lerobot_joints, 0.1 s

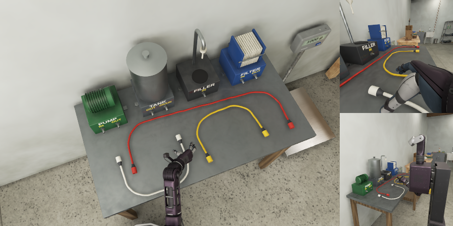R joints -6 13 32 112 -16 -63 89, 400 -488 77, 68 -17 -72, -15 -98 9, 81, tips 13 -11 103, 20 89 104, 5 90 105, -8 34 56, -18 32 50. Torso joints 751. Base. Camera 29 -263 1488, 37 -17 -91, -47 -88 -3
{"j1.pos": -6.3, "j2.pos": 13.3, "j3.pos": 31.6, "j4.pos": 111.9, "j5.pos": -16.2, "j6.pos": -62.8, "j7.pos": 89.1, "grip.pos": 100, "thumb_x.pos": 12.6, "thumb_y.pos": -10.6, "thumb_z.pos": 103.2, "index_x.pos": 19.8, "index_y.pos": 89.0, "index_z.pos": 104.3, "middle_x.pos": 5.3, "middle_y.pos": 89.6, "middle_z.pos": 105.3, "ring_x.pos": -8.5, "ring_y.pos": 33.8, "ring_z.pos": 55.7, "little_x.pos": -17.7, "little_y.pos": 32.3, "little_z.pos": 50.2, "t1.pos": 750.9, "forward.pos": 0.0, "left.pos": 0.0, "turn_left.pos": 0.0}

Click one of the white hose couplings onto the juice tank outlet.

{"j1.pos": -6.2, "j2.pos": 13.3, "j3.pos": 31.5, "j4.pos": 112.0, "j5.pos": -16.2, "j6.pos": -62.8, "j7.pos": 89.1, "grip.pos": 100, "thumb_x.pos": 12.6, "thumb_y.pos": -7.6, "thumb_z.pos": 104.2, "index_x.pos": 19.8, "index_y.pos": 85.0, "index_z.pos": 105.3, "middle_x.pos": 5.3, "middle_y.pos": 85.6, "middle_z.pos": 105.3, "ring_x.pos": -8.5, "ring_y.pos": 34.0, "ring_z.pos": 55.6, "little_x.pos": -17.0, "little_y.pos": 32.3, "little_z.pos": 50.4, "t1.pos": 750.9, "forward.pos": 0.0, "left.pos": 0.0, "turn_left.pos": 0.0}
